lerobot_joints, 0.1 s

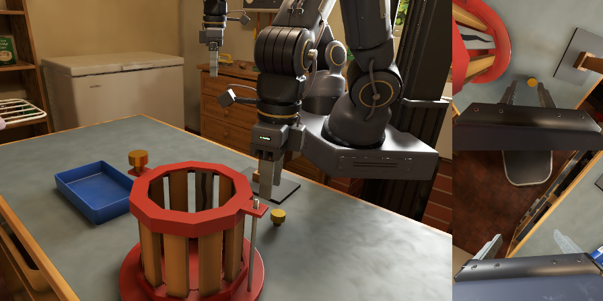R joints -27 31 4 90 -21 71 40, 444 -37 1022, 0 0 -100, 0 100 0, 110. L joints -11 23 -65 108 11 46 101, 322 468 908, 0 0 -100, -41 -91 0, 42. Torso joints 496. Base. Camera 402 954 1180, 0 -92 -40, -100 -1 3
{"right_j1.pos": -27.0, "right_j2.pos": 31.0, "right_j3.pos": 4.4, "right_j4.pos": 89.7, "right_j5.pos": -20.5, "right_j6.pos": 71.4, "right_j7.pos": 39.7, "right_grip.pos": 100, "left_j1.pos": -11.4, "left_j2.pos": 23.0, "left_j3.pos": -64.7, "left_j4.pos": 108.2, "left_j5.pos": 11.0, "left_j6.pos": 46.2, "left_j7.pos": 100.9, "left_grip.pos": 39, "t1.pos": 495.6, "forward.pos": 0.0, "left.pos": 0.0, "turn_left.pos": 0.0}

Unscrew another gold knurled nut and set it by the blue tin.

{"right_j1.pos": -27.0, "right_j2.pos": 31.0, "right_j3.pos": 4.4, "right_j4.pos": 89.7, "right_j5.pos": -20.5, "right_j6.pos": 71.4, "right_j7.pos": 39.7, "right_grip.pos": 100, "left_j1.pos": -8.9, "left_j2.pos": 20.1, "left_j3.pos": -58.7, "left_j4.pos": 102.8, "left_j5.pos": 4.5, "left_j6.pos": 51.6, "left_j7.pos": 82.7, "left_grip.pos": 39, "t1.pos": 495.6, "forward.pos": 0.0, "left.pos": 0.0, "turn_left.pos": 0.0}
